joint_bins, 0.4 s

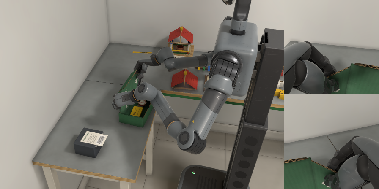R joints 2 33 -34 119 -6 -62 96, 552 -136 165, 34 48 -81, 82 -57 1, 0, tips 17 39 123, 24 54 124, 6 54 125, -13 51 121. L joints 12 45 -44 118 -3 -58 110, 562 121 166, 33 -50 -80, -86 -52 -2, 0, tips 16 -40 123, 24 -54 125, 6 -55 124, -13 -55 121. Torso joints 754. Base. Camera 81 1265 1152, 24 -76 -61, -96 -30 -1

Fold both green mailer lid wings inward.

130 95 111 117 74 86 169 2 128 128 128 128 128 128 128 128 128 128 128 128 127 90 118 121 84 75 161 0 128 128 128 128 128 128 128 128 128 128 128 128 128 128 128 128
